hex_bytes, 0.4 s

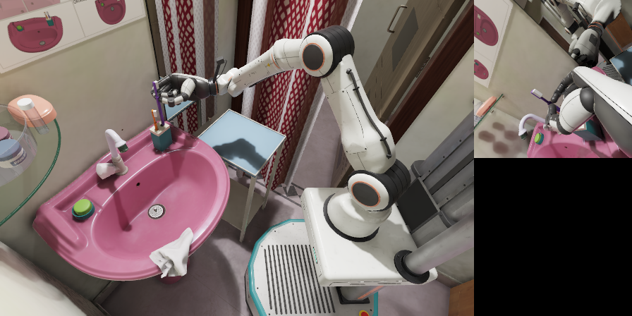R -232 559 725, -61 10 -79, -79 4 61, 0, tips 24 53 155, 26 78 157, 9 64 89, -15 61 80, -32 60 72. Base. Camera 1572, 5 75 65, 100 -7 0

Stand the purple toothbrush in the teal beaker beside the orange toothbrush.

7C585580F800800800FED800800800800800800800800800800800800800800800800800800
